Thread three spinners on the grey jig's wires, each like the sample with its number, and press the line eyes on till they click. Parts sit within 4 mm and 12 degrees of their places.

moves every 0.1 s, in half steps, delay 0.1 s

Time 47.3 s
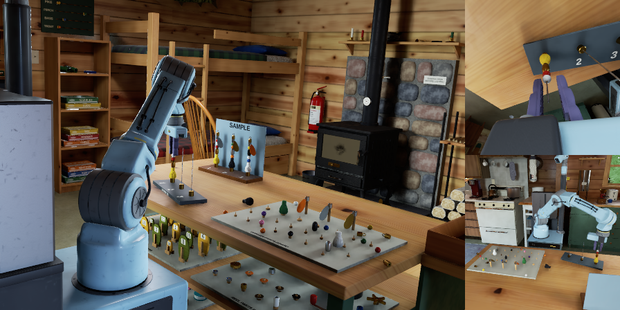C511 R456580654501600500544500410021e462515574

R573458489
R592462464
R600472443
R600480428
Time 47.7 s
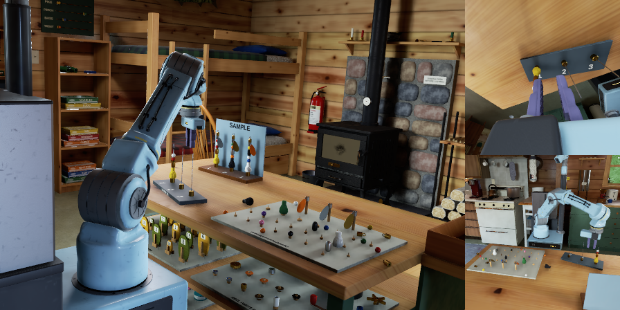C511 R472572649501600500544500410021e468512570

R598490420e554456430
R595496418e552460429
R595498414
R590502415
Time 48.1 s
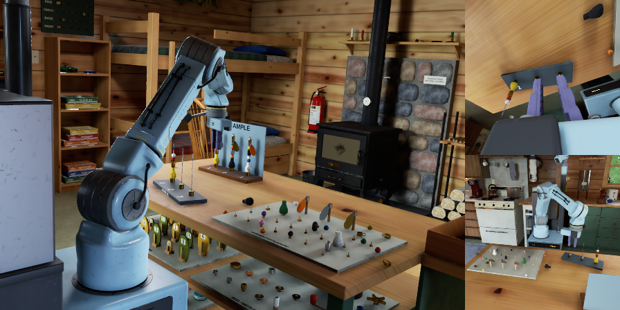C511 R493570632501600500544500410021e479503555

R589506412
R587506411
R588508409
R586510410
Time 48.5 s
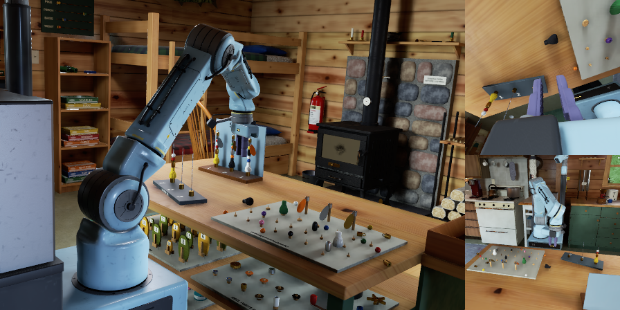C511 R513571612501600500544500410021e486496541

R587512408499500502500e533490440
R585514407
R587516408
R584516409
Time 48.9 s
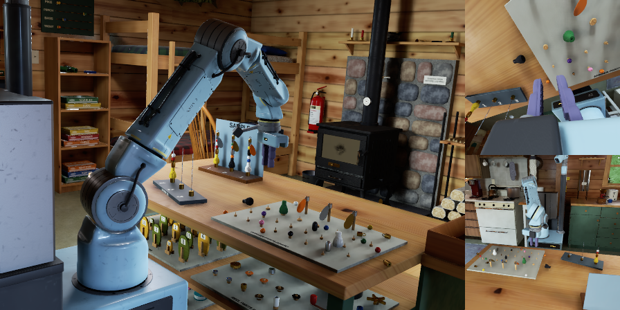C511 R531574592500600500544500410021e493493528

R583516406
R583518406
R580520408
R578522410e537516453
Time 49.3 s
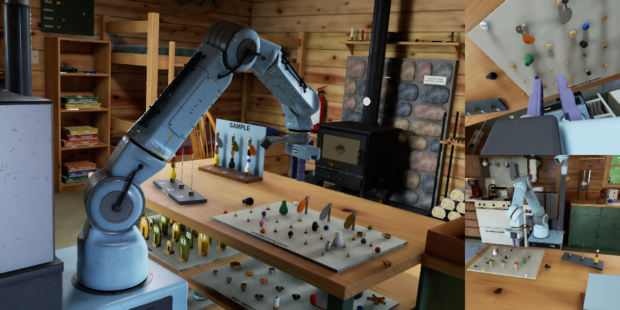C511 R550578572500600500544500410021e499494518

R582524405
R583528403
R580528408500500500500
R578530410
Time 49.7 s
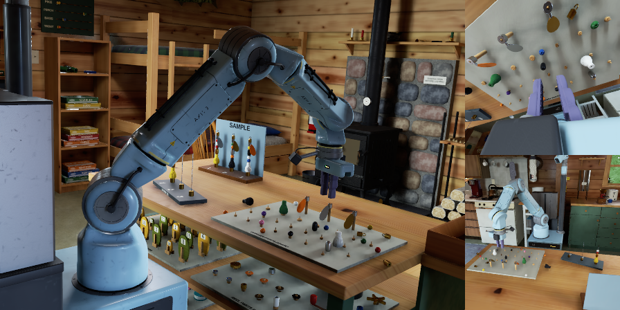C511 R567584552500600500544500410021e507498508

R580534408
R572536413
R566538419
R552538436
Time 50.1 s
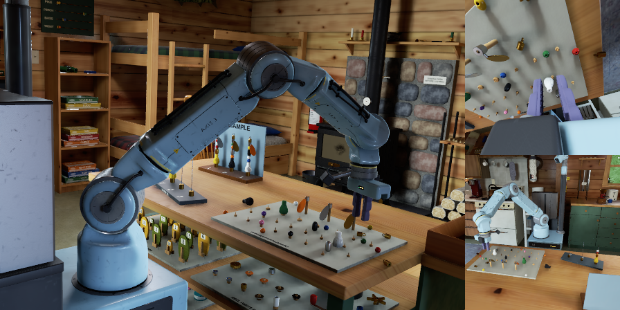C511 R583591532500600500544500410021e516505500

R540540452e532536473
R523532472
R511522486
R504510498
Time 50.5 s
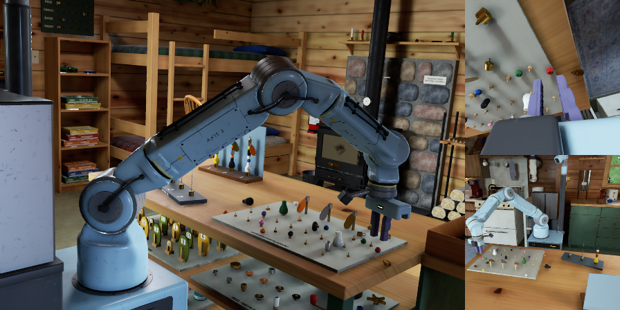C511 R591599523500600500544500410021e523512495

hold
hold
hold
R498508496
R497516493
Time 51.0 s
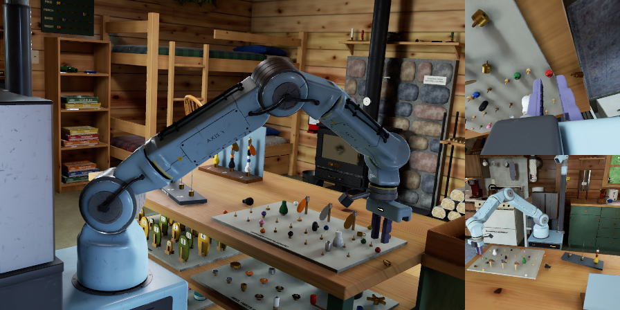C511 R591599523500600500544500410021e523513495

R499524494
R499530497
R499524497
R501514498
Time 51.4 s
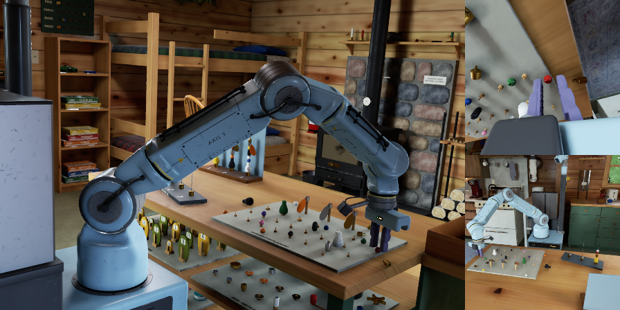C511 R591605522500600500544500410021e525515494

hold
hold
R500500500500500500489
hold
